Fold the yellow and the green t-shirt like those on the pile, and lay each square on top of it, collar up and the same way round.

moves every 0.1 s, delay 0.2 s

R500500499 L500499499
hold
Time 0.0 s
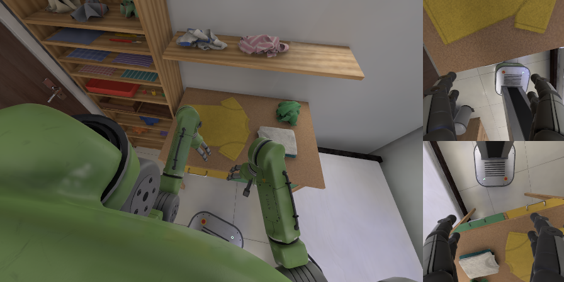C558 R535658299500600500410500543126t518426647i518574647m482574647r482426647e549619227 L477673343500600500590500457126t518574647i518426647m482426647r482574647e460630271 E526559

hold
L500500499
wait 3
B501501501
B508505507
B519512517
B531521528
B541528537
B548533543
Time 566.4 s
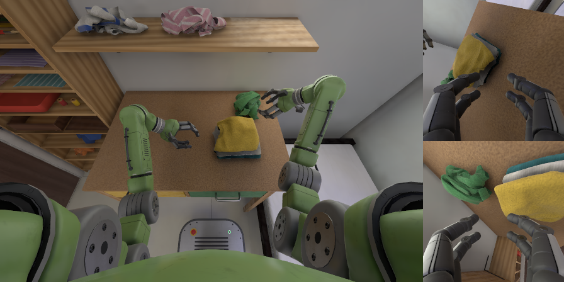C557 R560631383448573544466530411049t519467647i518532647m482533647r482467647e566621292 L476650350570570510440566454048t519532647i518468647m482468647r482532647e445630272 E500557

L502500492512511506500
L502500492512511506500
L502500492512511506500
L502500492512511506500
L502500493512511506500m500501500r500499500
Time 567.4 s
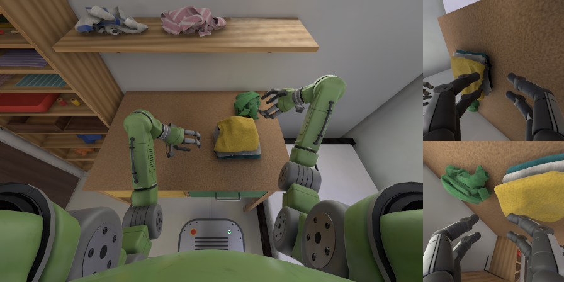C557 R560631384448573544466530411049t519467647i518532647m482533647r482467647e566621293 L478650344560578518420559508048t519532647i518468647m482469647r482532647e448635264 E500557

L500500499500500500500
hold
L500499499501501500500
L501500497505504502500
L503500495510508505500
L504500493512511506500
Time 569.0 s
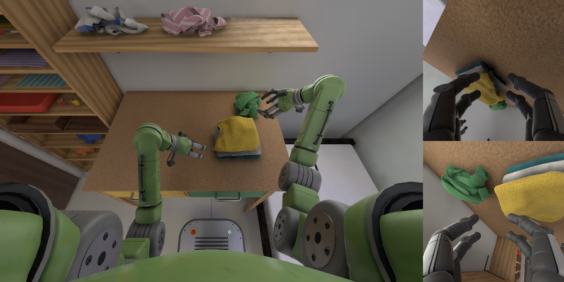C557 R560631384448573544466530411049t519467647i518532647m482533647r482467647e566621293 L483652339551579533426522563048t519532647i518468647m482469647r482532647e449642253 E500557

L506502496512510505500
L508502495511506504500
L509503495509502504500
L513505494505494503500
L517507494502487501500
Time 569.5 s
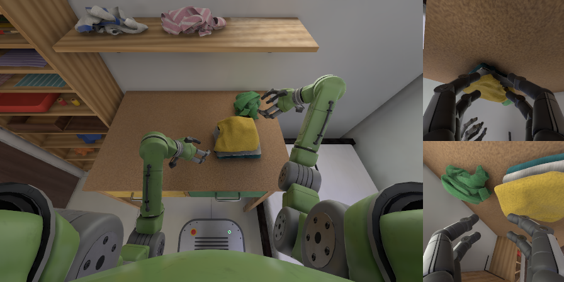C557 R560631384448573544466530411049t519467647i518532647m482533647r482467647e566621293 L488653338549577541434502575047t519532647i518469647m482469647r482532647e449645246 E500557

L522509492501484499500
L526512491501483499500
L531514490501483499500
L534515489501484499500
L535517489500484500500
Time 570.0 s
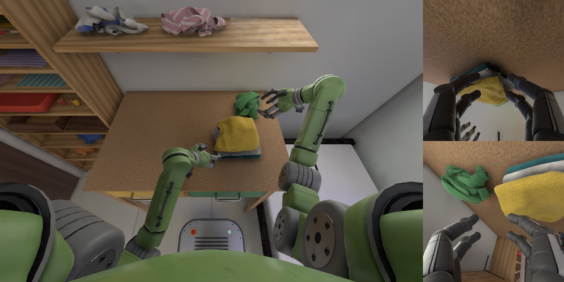C557 R560631384448573544466530411049t519467647i518532647m482533647r482467647e566621293 L500659334535576555416500554047t519532647i518469647m482469647r482531647e444645240 E500557

L536517489500484500500
L537517489501484499500
L535516489501485499500
L522510493500490499500
hold
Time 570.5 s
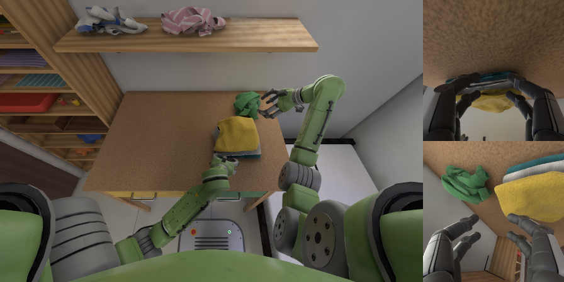C557 R560631384448573544466530411049t519467647i518532647m482533647r482467647e566621293 L519668329518575563404500528047t519532647i518469647m482469647r482531647e448647248 E500557

hold
L498499499
hold
hold
R487502495497499497500t500499500i500501500m500501500r500499500
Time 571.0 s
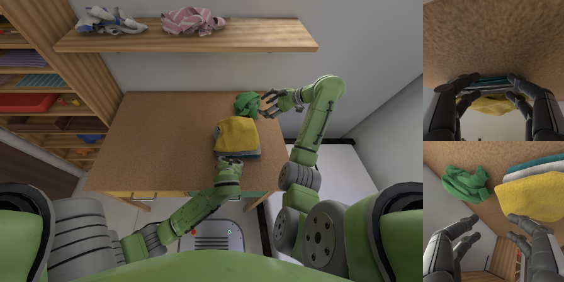C557 R560631384448573544466530411049t519467647i518532647m482533647r482467647e566621293 L521669329516575564403500524047t519532647i518469647m482469647r482531647e449647249 E500557

R473505491493498493500i500502500m500502500r500498500
R467507490491497491500t500499500
R468507490491497491500t500498500i500502500m500502500r500498500
R471510491491497491500
R473511491491497491500t500498500i500502500m500502500r500498500
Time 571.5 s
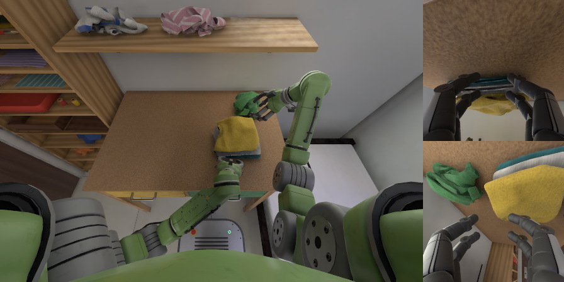C557 R548634380455583534472523407052t519466647i518534647m482534647r482466646e559620293 L521669329516575564403500524047t519532647i518469647m482469647r482531647e449647249 E500557

R476512492491498492500
R478513493491498492500t500499500i500502500m500502500r500498500
R480515494491497491500t500499500
R483516494491497491500t500498500i500502500m500502500r500498500
R486517494491497491500
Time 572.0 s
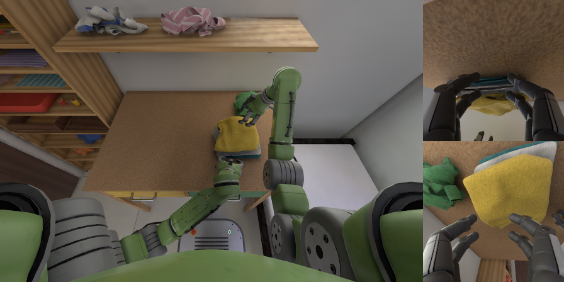C557 R536642376468593517479511403056t519464647i518536647m482536647r482464646e551617296 L521669329516575564403500524047t519532647i518469647m482469647r482531647e449647249 E500557

R488516495491497492500
R491517496493498492500
R493519496496498493500
R494522496498498494500
R495524496499497495500
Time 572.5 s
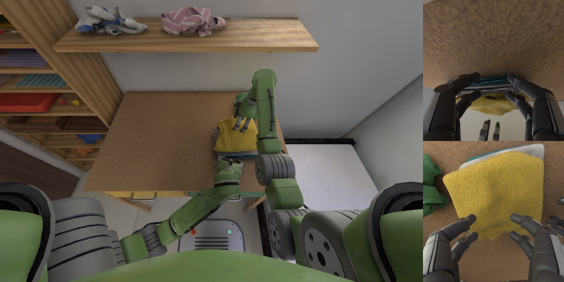C557 R531653373483599502484500401059t519462647i518537647m482538647r482462646e546616299 L521669329516576563403500524047t519532647i518469647m482469647r482531647e449647249 E500557

R496526497500497495500
R497525498500498495500
R499516498500499497500
R499507498
R500503498
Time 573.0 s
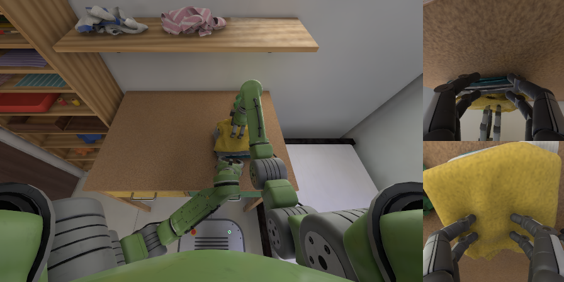C557 R530663373490600501488500401059t519462647i518537647m482538647r482462646e543622298 L521669329516575564403500524047t519532647i518469647m482469647r482531647e449647249 E500557

hold
R501501499
R505493499500500503500
R510485500500501506500r500500501
R514480500500502507500
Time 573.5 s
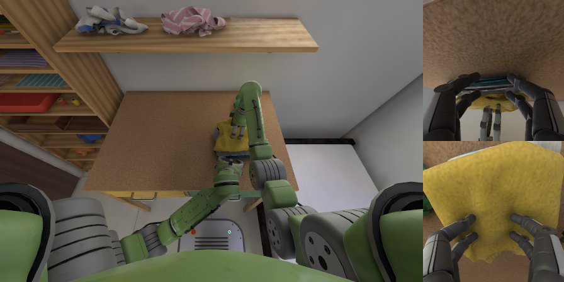C557 R530662373489599502488501401059t519462647i518537647m482538647r482462646e544622298 L521669329516576563403501524047t519532647i518469647m482469647r482531647e450647249 E500557

R514477500500502507500
R514477500501502507500 L500499498
R513477500501502507500
R513477500501502507500r500500499
R512479501501501506500e510483502 Le500501500
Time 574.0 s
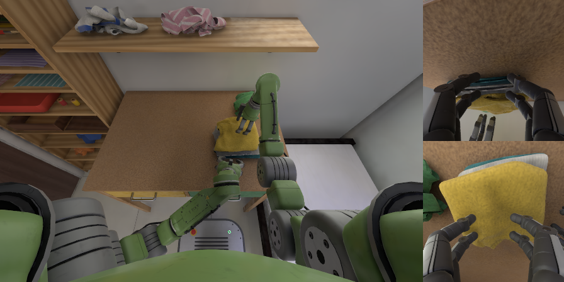C557 R537651373476597504485500401060t519462647i518537647m482538647r482462647e550616298 L521669329516575563403500524047t519532647i518469647m482469647r482531647e449647249 E500557

R507486500500501504500
R502494499
R500499499
hold
hold
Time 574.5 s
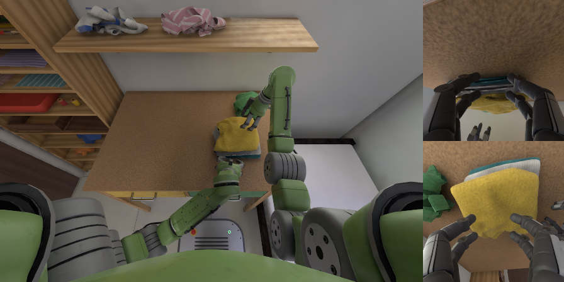C557 R540646374471595505483500401060t519462647i518537647m482538647r482462646e552612298 L521669329516576563403500524047t519532647i518469647m482469647r482531647e449647249 E500557

hold
R489497502501505502500t500503500i500496500m500496500r500504500 L495491501499501501500
R478496505502511504500t500507499i500491499m500491499r500509499 L490482503498503501500
R473496506502513504500t500501500i500498500m500498500r500502500 L488478504497504501500
R474497506502513504500t500506499i500492499m500492499r500507499 L488480505497503501500
R476497507502513505500t500499501i500502501m500502501r500498501 L488481506497503501500
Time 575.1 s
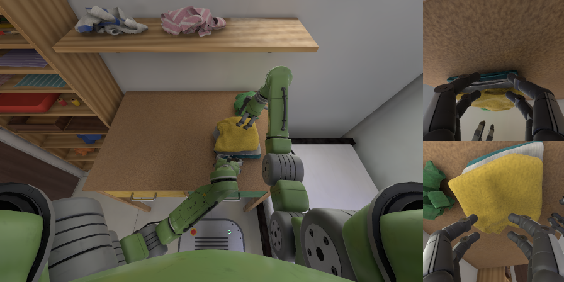C557 R533645376468594510471501404050t519466646i518532646m482532646r482468646e550613297 L517664330518577561404500528047t519532647i518469647m482469647r482531647e450646249 E500557

R476498507502514505500t500500501i500501500m500501500r500499500 L489483507497503501500
R477498506502514505500r500498501 L489486507497503501500
R478499506503513505500t500501500 L489487507497503501500
R479500506503513504500 L488488508497503501500
R479500506503514503500 L488490509497502501500
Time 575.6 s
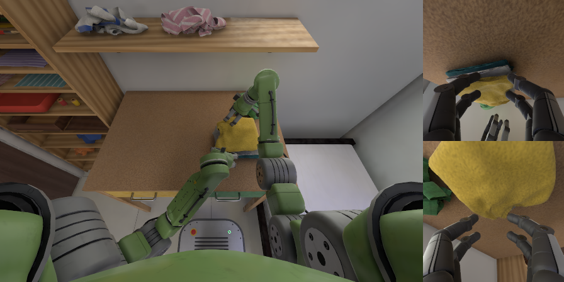C557 R521644380464591522449500414050t519467647i518533646m482533646r482467647e546617295 L512655333520581555406500534047t519532647i518469647m482469647r482531647e453645252 E500557

R480501506503514503500t500501500i500499500m500499500r500501500 L489492510498501501500
R481503506503513503500i500500501m500500501 L489493511498501501500
R481504506503513503500t500505499i500494499m500494499r500506499 L490493513498502501500
R482504506503514503500t500501500i500499500m500498500r500502500 L490493514498502501500
R483505507503514502500 L490495515498501501500
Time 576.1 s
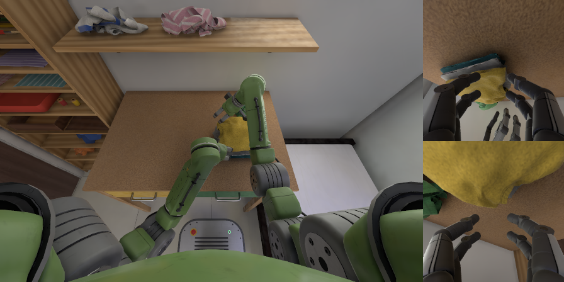C557 R510645384466587535429500430046t519469647i518531647m482532647r482468647e542620292 L506651339521584551407501537047t519532647i518469647m482469647r482531647e455643257 E500557

R484505506503513502500 L491497515498501501500
R490503503502508502500 L494498509499501501500
hold
R500499499 L500499499
R500499499500500500500
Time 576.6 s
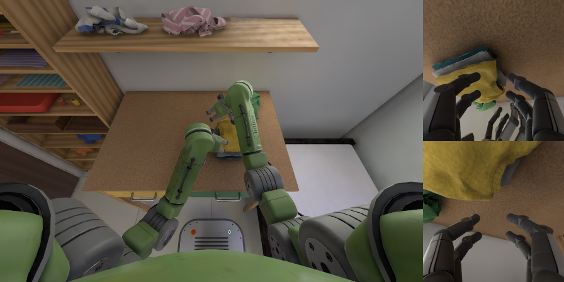C557 R505647387470585543418500443046t519469647i518531646m482530646r482469647e539623290 L502650345521585548408500539047t519532647i518469647m482469647r482531647e457641261 E500557

hold
R500500499 L500500500
R502502501500504500500 L503503505500497500500
R505505502500507500500 L506507510500494500500
R506507502500508500500 L507509512500493500500
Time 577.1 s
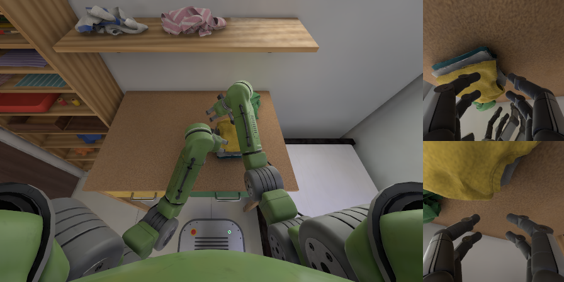C557 R505648388472585544416500446046t519469647i518531646m482530646r482469647e539623290 L503651347519585549407500536047t519532647i518469647m482469647r482531647e458641262 E500557

R505508502500509500500 L507510511500494500500
R504508502500509500500 L506510509500493500500
R503508501501509500500 L504510507501493500500
R502509501501508500500 L502510504501493500500
R501510500500507499500 L502510503501494500500
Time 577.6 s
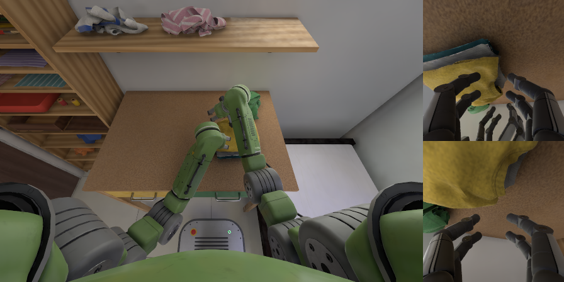C557 R508653389479585548408500460046t519469647i518531646m482530646r482469647e538624289 L506657352512585551403500524047t519532647i518469647m482469647r482531647e461641265 E500557

R500511499500505499500 L501511501
R500512499 L500511500500499500500
R500513499 L500512499
R500514499 L499513498
R500515499 L500513498
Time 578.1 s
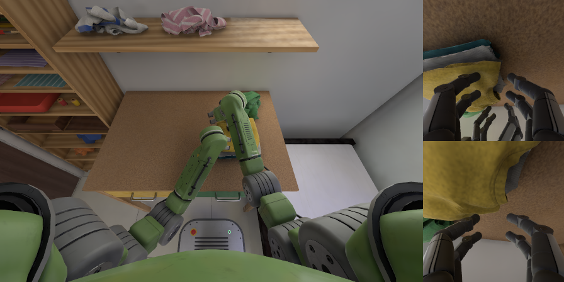C557 R508659390482585549406500466046t519469647i518531646m482530646r482469647e538627287 L506662353510585551402500520047t519532647i518469647m482469647r482531647e460643264 E500557

R500515499 L500511499
R500510499 L499508499
hold
Li500498502
Rt500503500i500497500m500498500r500502500 Lt500497500i500501502m500503500r500497500
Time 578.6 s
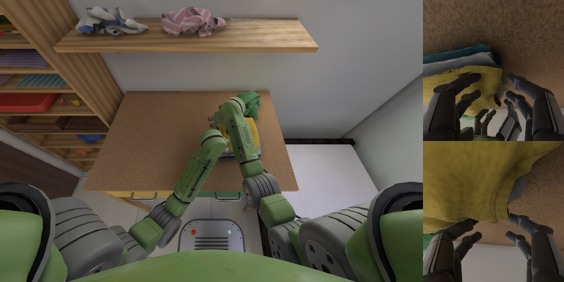C557 R508665390482585549406500466046t519469647i518531646m482530646r482469647e538628287 L507665354511585551402501520045t519532647i518471645m482469647r482531647e459643264 E500557

Rt500504499i500495499m500495499r500505499 L499507499t500495499i500503501m500506499r500494499
Rt500502500i500498500m500498500r500502500 Lt500498500i500500501m500502500r500498500
Li500500501
Rt500502500i500498500m500499500r500502500 Lt500498500i500501501m500502500r500498500
R501500499t500503499i500496499m500496499r500504499 Lt500497499i500502501m500504499r500496499
Rt500508498i500489498m500489498r500511498 L499506499t500492498i500508499m500511497r500489497
Rt500501500i500499500m500499500r500501500 Lt500499500i500502501m500501500r500499500
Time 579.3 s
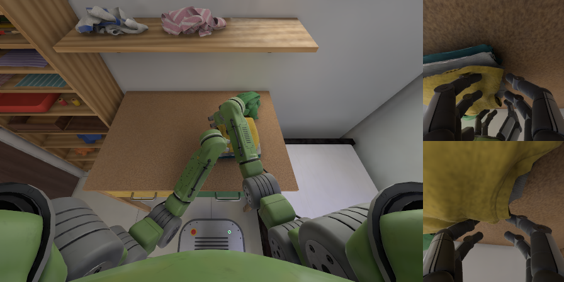C557 R508665390482585549406500466037t519473646i518526646m482526646r482474646e538629287 L507665354512585551402502520039t519527647i518472645m482474646r482526647e460643264 E500557

R500499500t500505499i500494499m500495499r500506499 Lt500497500i500504501m500504500r500496500
Rt500510498i500488497m500488497r500513497 Lt500500501i500496502m500498501r500502501
Rt500513497i500483495m500483495r500517495 L498506499t500496499i500504501m500506499r500494499
Ri500489497m500489497r500511497 Lt500491497i500513498m500513496r500487496
Rt500503500i500496500m500497500r500503500 Lt500490497i500515497m500515495r500484495
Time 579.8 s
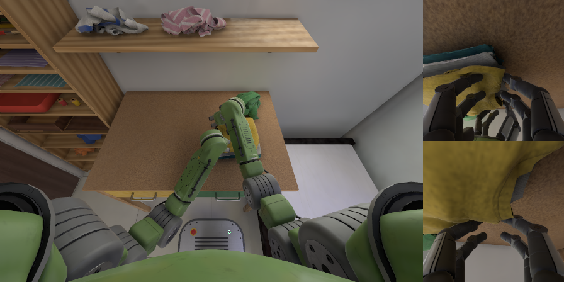C557 R508665390482585549406500466016t519483644i518515644m482515644r482486644e538628287 L507665354512585551402502520034t519523646i518473645m482478646r482522646e460643264 E500557

Ri500501502m500502502r500499502 Lt500494499i500508500m500504499r500495499
R501500500t500497502i500505503m500506503r500494503 Lt500498500i500506500m500500501r500500501
Rt500493502i500509503m500510503r500489503 L498505499t500498500i500507500m500500501r500500501
Rt500493502i500510502m500510503r500489503 Lt500496499i500508499m500504499r500497499
Rt500495501r500492502 Lt500498500i500506500m500502500r500498500
